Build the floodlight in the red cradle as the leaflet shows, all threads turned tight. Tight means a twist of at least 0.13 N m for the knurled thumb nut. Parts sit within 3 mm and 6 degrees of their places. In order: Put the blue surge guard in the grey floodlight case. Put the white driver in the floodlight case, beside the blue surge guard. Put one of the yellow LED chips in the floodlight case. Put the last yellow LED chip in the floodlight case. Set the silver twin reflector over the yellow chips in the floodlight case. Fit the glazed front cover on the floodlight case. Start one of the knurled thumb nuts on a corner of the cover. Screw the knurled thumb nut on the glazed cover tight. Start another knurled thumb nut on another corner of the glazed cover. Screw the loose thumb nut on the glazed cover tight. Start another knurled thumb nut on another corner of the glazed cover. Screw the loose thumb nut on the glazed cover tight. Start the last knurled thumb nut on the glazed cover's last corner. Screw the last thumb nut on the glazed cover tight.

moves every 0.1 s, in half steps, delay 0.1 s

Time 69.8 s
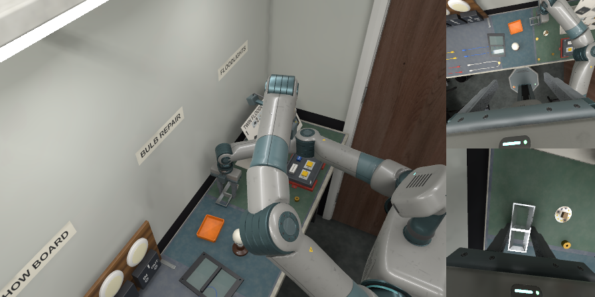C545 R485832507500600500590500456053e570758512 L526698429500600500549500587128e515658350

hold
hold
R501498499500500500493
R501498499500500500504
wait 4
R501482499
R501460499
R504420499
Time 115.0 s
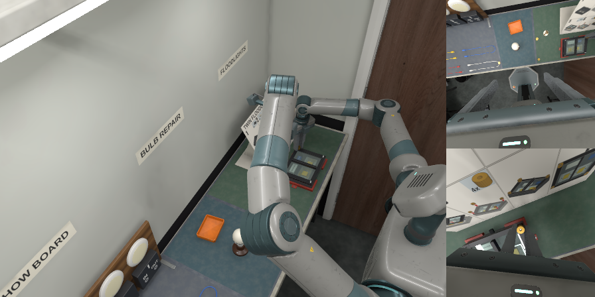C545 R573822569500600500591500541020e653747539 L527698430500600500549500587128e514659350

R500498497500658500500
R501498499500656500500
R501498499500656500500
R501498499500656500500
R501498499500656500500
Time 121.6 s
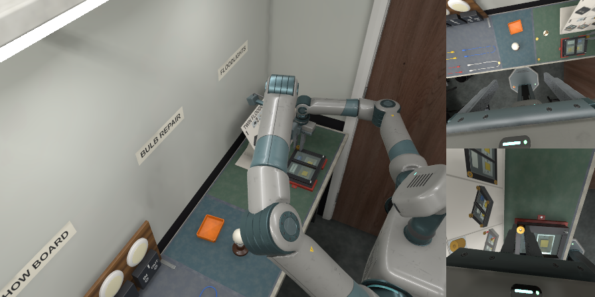C545 R573822569500600500581500442021e653747539 L527698430500600500549500587128e514659350

hold
hold
hold
hold
R500498497500522500500
R500498497500542500500
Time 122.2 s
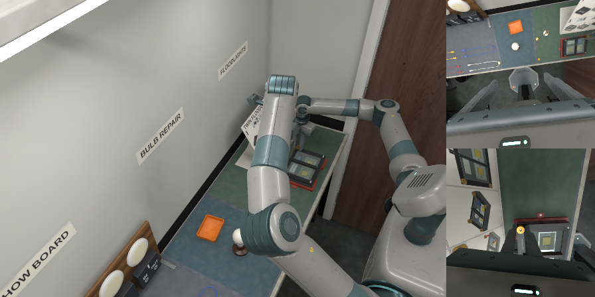C545 R573822569500600500577500436020e653747539 L527698430500600500549500587128e514659350

R500498497500542500500
hold
hold
hold
hold
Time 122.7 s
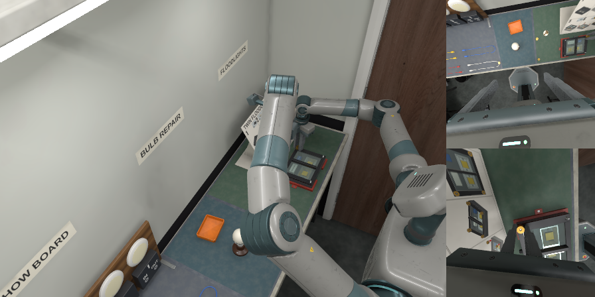C545 R573822569500600500563499422020e653747539 L527698430500600500549500587128e514659350

hold
R501498499501502501511
hold
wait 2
R500496497
hold
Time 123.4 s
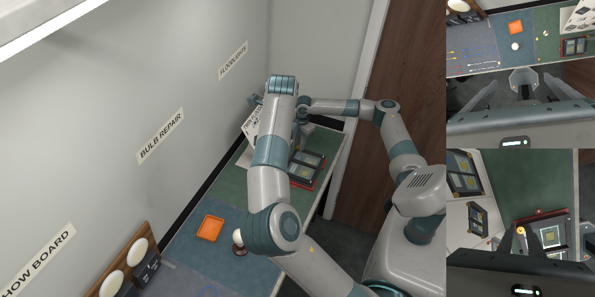C545 R573822569500600500562500422031e653747539 L527698430500600500549500587128e514659350

hold
R500482497
R500464494500496500500
R486440477500478500500
R470426453500454500508
R448438425500426500500e460482506
R432462404501404499500
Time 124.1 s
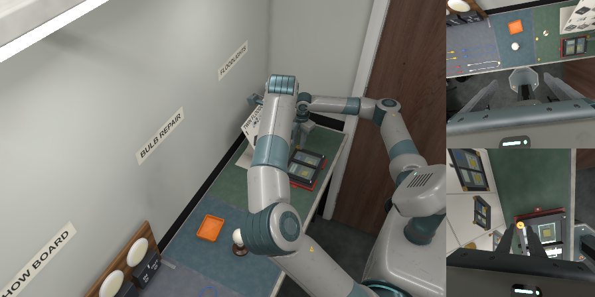C545 R571816566500600500569500428039e653746539 L527698430500600500549500587128e514659350

R423484391501390499500
R418494387500384500500
R418496384499382499500
R418498384499380499500e418502500
R418498381500380500500e412502497
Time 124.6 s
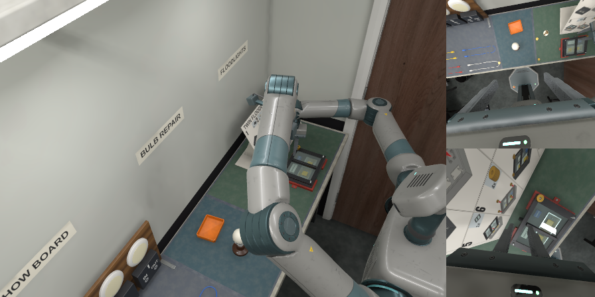C545 R557811547500600500600500491039e642745540 L526698430500600500549500587128e514658350

R417496382500380500500
R417496382500380500500
R417498382500382500500
R417498382499382501500
R417498382499382501500
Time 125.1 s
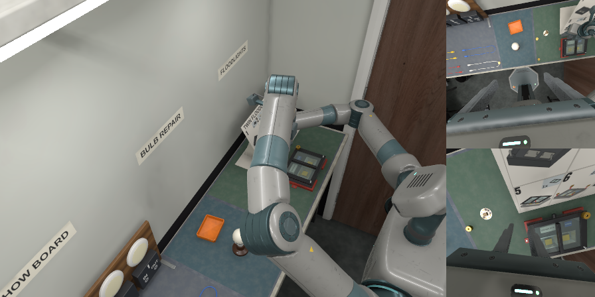C545 R540811524500600501574499567039e624746539 L526698430500600500549500587128e514658350

R420498382500380500500e390500471
R420498382500380500500
R418496384500380500500
R420500385500384500500
R428526397500396500500
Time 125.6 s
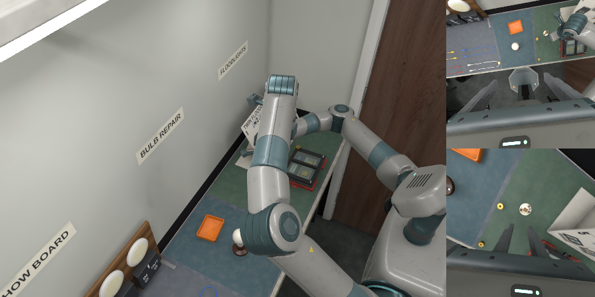C545 R524811501500600500502500600039e603746533 L526698430500600500549500587128e515659350

R439552414500414500500
R462566442500442500500
R480564469
R493548487
R499532496
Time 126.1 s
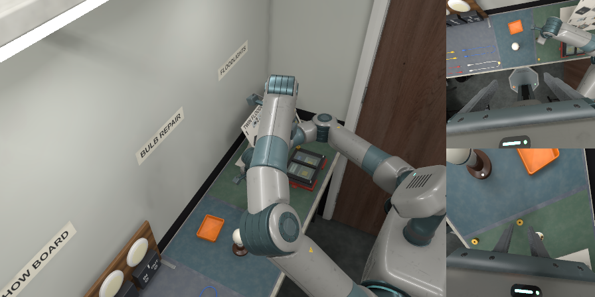C545 R513820486501600500450500587039e588751526 L526698429500600500549500587128e515659350

R500516497
hold
R501502499
Re500496500
hold
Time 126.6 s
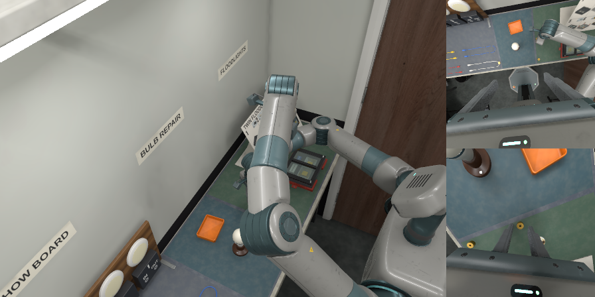C545 R512824486500600500449500586039e587754525 L526698429500600500549500587128e515658350

hold
hold
hold
R501510496
R500522494
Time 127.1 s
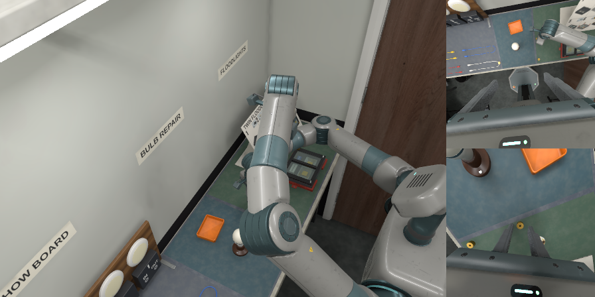C545 R512824486500600500449500586039e588753525 L526698429500600500549500587128e514658350

R501534493
R501534496
R501528496
R501518499
R501510499
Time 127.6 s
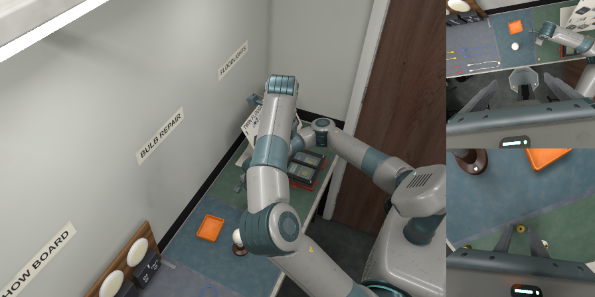C545 R513831485500600500449500586039e587756525 L526698430500600500549500587128e514658350

R501504499
hold
hold
R500498497500500500476
hold
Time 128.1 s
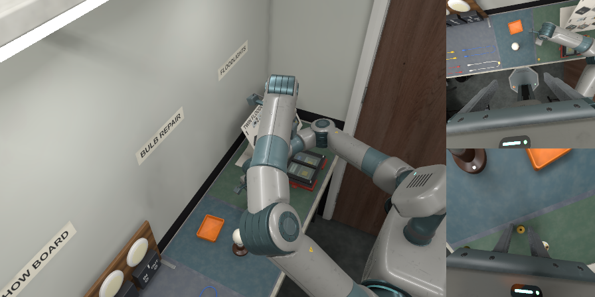C545 R513832485500600500449500586039e588757525 L526698430500600500549500587128e514658350

hold
hold
R501498499
R501498499500500500493
R501498499500500500504
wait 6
R501500499
hold
hold
R501484499
R501464499
R501424499
R504392501500494500500
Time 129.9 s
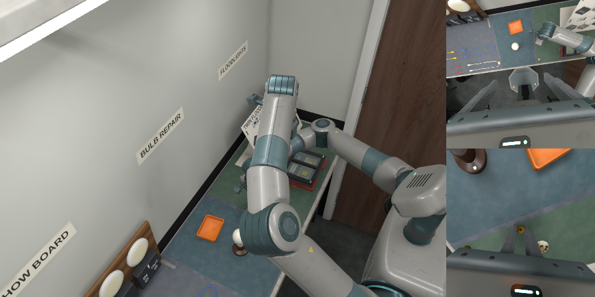C545 R513830485500600500449500586021e588757525 L526698430500600500549500587128e514658350

R520380517500472500500e518434518
R535390535500444500500e538436527
R552424555500416500500
R563458569500400500500
R570482577500390500500
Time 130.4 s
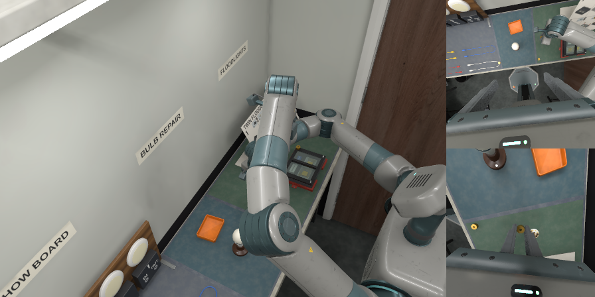C545 R517811490500600500430500571021e593746529 L526698429500600500549500587128e514658350

R570492579500386500500
R572496578500384500500
R572498578501382499500e586492527
R572498578501382499500
R572498578503382500500
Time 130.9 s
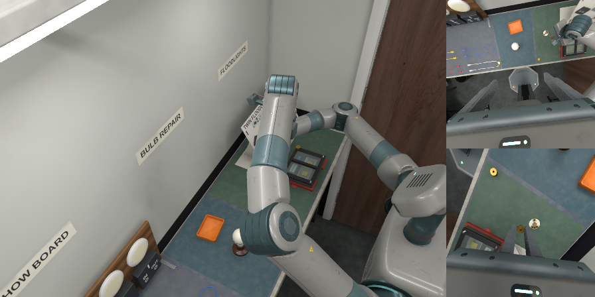C545 R530809506500600499400500503021e610744536 L527698430500600500549500587128e514658350

R572498578500384500500
R572498578500386500500
R568498574500390500500
R561498567500400500500
R548500551500420500500e549494504
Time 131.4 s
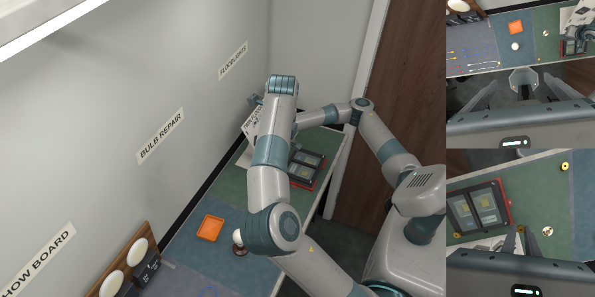C545 R544809522500600500427500431021e628743539 L527698430500600500549500587128e514658350

R537502537501442499500
R523504523503462500500
R516504513503478500500
R508502506500488500500
R504502501
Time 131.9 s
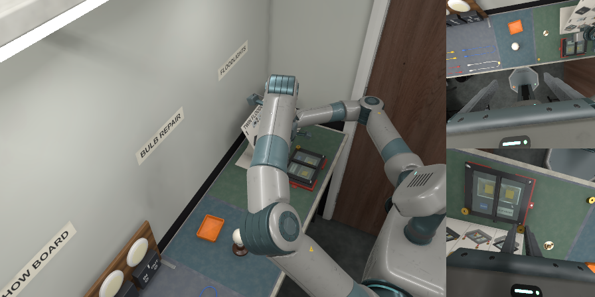C545 R551810530500600500461500408021e636743540 L526698430500600500549500587128e514658350

R501500499
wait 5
R501496496
hold
hold
R500496497
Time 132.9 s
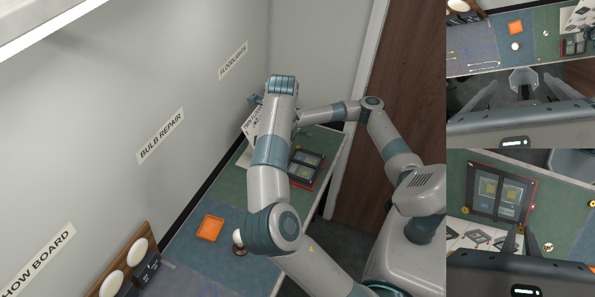C545 R552810530500600500462500407021e636743540 L527698430500600500549500587128e514658350

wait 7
R500508497
R500522497
R500538497
R500546497
R499542499
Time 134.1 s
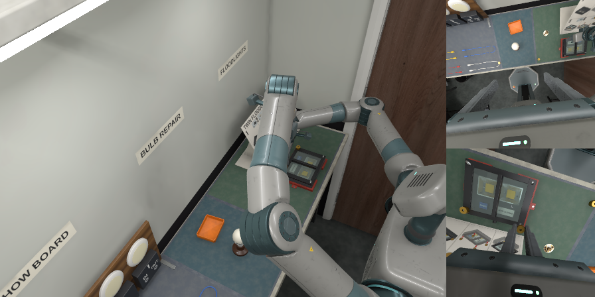C545 R551813530501600500462500407021e636744540 L527698430500600500549500587128e514658350

R501532499
R501522499
R501512499
R501506499
R500504497
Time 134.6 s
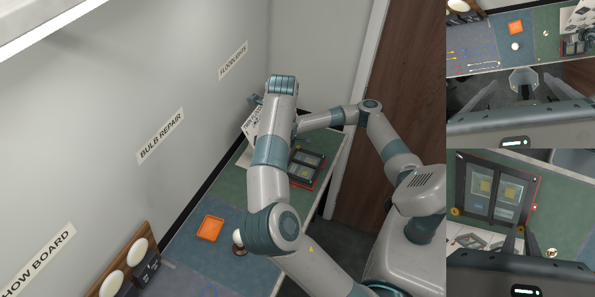C545 R551820530500600500462500407021e636747540 L527698430500600500549500587128e514658350

hold
hold
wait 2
R500498497
R500502497501504501500
R500502497500526500500
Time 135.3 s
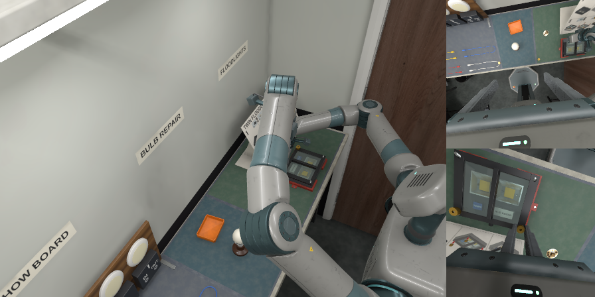C545 R551821530500600500462500407021e636747540 L527698430500600500549500587128e514658350

R503502497500556500500
R501500499500594500500e497500500
R501498499500624500500
R501498499500642500500
R501498496500650500500
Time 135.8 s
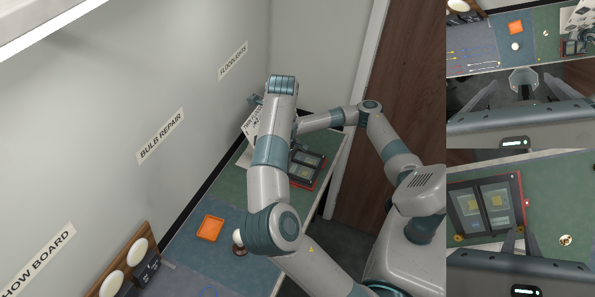C545 R551822530500600500416500446021e636748540 L527698430500600500549500587128e514658350

R501498496500652500500
R501498496500652500500e497502500
R500498497500652500500
R500498497500654500500
R500498497500654500500
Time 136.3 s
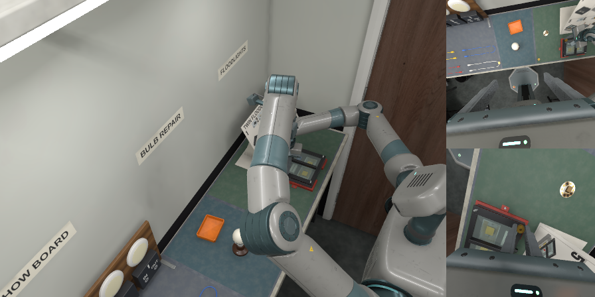C545 R551822530500600500406500535021e636748540 L527698430500600500549500587128e514658350

R500498497500654500500e500504500
R500498497500654500500
R500498497500654500500
R500498497500654500500
R500498497500654500500e496506499
